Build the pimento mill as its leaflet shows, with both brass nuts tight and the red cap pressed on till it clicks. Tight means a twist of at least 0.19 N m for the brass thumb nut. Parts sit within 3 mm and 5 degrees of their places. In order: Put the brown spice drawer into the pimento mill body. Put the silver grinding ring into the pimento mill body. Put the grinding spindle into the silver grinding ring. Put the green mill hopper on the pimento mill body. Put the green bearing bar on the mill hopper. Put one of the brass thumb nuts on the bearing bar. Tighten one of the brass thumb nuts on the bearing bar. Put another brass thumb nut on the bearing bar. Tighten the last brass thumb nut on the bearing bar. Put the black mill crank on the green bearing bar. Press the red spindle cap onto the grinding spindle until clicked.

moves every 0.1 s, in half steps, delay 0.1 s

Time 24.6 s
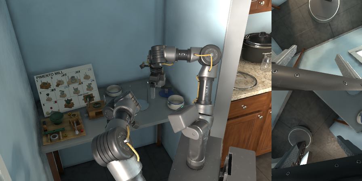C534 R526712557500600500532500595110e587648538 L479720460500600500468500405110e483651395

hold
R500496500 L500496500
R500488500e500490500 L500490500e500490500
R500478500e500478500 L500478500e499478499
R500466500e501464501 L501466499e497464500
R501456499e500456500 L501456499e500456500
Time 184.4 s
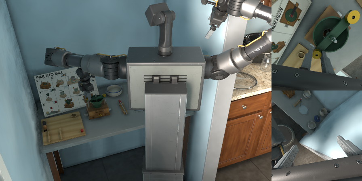C534 R593629576483583553527452584110e657598500 L413771630500600500573500432024e385669587

hold
L501500498500500500512
hold
hold
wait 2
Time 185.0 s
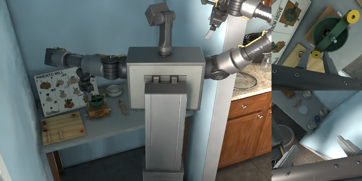C534 R593629576483583553527452584110e657598500 L413772630500600500573500432036e385669587

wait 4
L500500500
hold
hold
L500500500500480500500
L500500500500458500500
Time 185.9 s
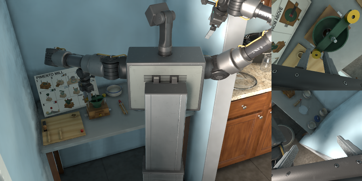C534 R593629576483583553526452584110e657598500 L413772630500600500574500432036e385669587

L500500500500444500500
L500500500500448500500
L500500500500466500500
L500500500
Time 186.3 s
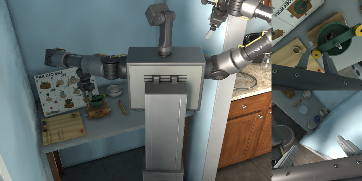C534 R593629576483583553526452584110e657598500 L413772630500600500592500461036e385670587

hold
L500500500500500500465
hold
hold
hold
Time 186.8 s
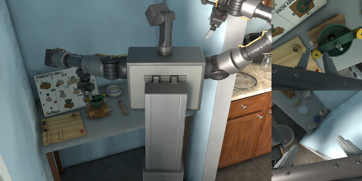C534 R593629576483583553526452584110e657598500 L413772630500600500593500464026e385670587

hold
hold
L502500501500502500500
L502500501500512500500
L502500501500522500500
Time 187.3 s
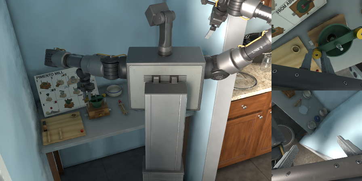C534 R593629576483583553526452584110e657598500 L413772630500600500592500461023e385670587

L501500498500528500500
L501500498500528500500
L501500498500518500500
L500500500500510500500
